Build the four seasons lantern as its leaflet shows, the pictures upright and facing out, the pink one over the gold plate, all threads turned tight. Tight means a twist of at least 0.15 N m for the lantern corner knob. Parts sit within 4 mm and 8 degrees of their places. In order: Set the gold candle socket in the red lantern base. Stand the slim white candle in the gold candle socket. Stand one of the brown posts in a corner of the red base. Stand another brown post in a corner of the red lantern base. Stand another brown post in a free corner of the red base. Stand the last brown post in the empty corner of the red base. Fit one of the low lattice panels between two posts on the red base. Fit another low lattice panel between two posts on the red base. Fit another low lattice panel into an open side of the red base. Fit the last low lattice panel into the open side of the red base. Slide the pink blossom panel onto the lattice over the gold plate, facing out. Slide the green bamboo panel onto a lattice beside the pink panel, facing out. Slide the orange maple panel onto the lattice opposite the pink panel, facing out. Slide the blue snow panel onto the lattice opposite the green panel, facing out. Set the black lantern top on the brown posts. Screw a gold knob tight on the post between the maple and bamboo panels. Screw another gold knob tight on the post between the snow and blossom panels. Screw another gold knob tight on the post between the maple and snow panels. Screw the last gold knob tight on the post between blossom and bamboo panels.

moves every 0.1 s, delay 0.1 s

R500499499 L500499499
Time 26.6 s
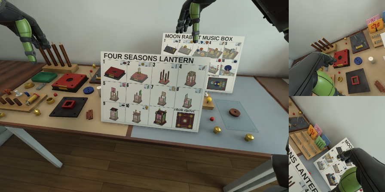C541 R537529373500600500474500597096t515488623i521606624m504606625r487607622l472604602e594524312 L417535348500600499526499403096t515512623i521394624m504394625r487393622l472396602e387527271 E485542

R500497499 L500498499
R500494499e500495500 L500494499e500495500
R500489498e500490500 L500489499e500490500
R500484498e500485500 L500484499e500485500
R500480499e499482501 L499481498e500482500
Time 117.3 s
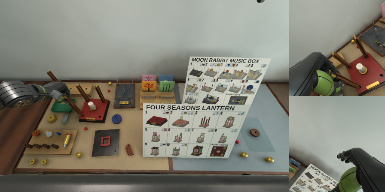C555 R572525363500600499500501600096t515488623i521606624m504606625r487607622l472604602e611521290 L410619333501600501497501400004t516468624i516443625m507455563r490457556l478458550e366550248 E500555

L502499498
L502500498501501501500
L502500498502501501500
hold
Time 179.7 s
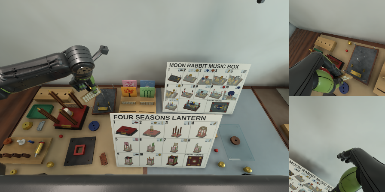C555 R572525362500600499500501600096t515488623i521606624m504606625r487607622l472604602e611521289 L435609339515598491585483451000t515462625i524449626m507446625r490457556l478458550e385558291 E500555

L452490498501483503500
L452490498501483503500
L452491498501484503500
L451491497501484503500e487490481
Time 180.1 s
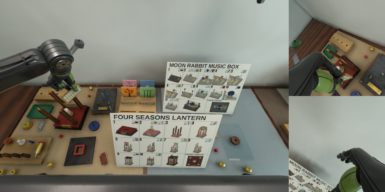C555 R572525362500600499500501600096t515488623i521606624m504606625r487607622l472604602e611521289 L417605339513599495595486471000t515462625i524449626m507446625r490457556l478458550e379556284 E500555

L452492497501484503500
L452493498501484503500
L453495498500484503500
L456499498500485503500
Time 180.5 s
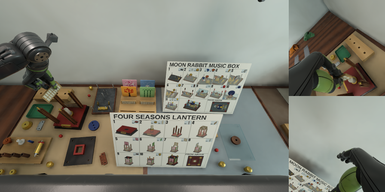C555 R572524362500600499500501600096t515488623i521606624m504606625r487607622l472604602e611521290 L394601338509600499600491497000t515462625i524449626m507446625r490457556l478458550e373552274 E500555

L463503498500487503500
L472508498500489503500
L481511498500491502500
L490507499
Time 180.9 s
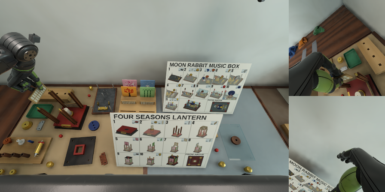C555 R572524363500600499500501600096t515488623i521606624m504606625r487607622l472604602e611521290 L381605338506600500599494514000t515462625i524449626m507446625r490457556l478458550e372553272 E500555

L497502499
L501499499500500501500
hold
hold
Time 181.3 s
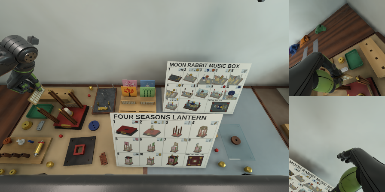C555 R572524363500600499500501600096t515488623i521606624m504606625r487607622l472604602e611521290 L380606338505600500599495515000t515462625i524449626m507446625r490457556l478458550e372553272 E500555

hold
hold
L501498499
L502498499
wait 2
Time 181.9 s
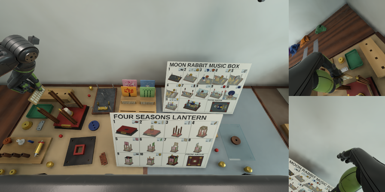C555 R572524363500600499500501600096t515488623i521606624m504606625r487607622l472604602e611521290 L380606338505600500599495515000t515462625i524449626m507446625r490457556l478458550e372553272 E500555

hold
L501503499500501500500
L501508499501503500500
L501513499
L500514499
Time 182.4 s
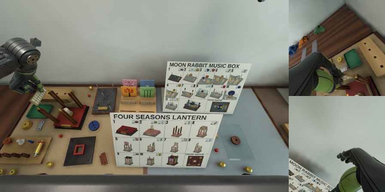C555 R572524363500600499500501600096t515488623i521606624m504606625r487607622l472604602e611521290 L381609338505600500599495512000t515462625i524449626m507446625r490457556l478458550e372554271 E500555

L500510499
hold
L501499499
hold
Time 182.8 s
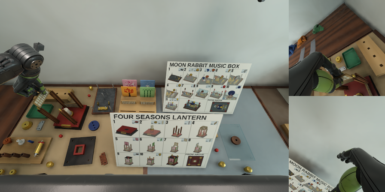C555 R572524363500600499500501600096t515488623i521606624m504606625r487607622l472604602e611521290 L381612338505600501599495512000t515461625i524449626m507446625r490457556l478458550e372555272 E500555

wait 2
L500500499t505484494i498504498
L500504499
L500508499
L501506499
hold
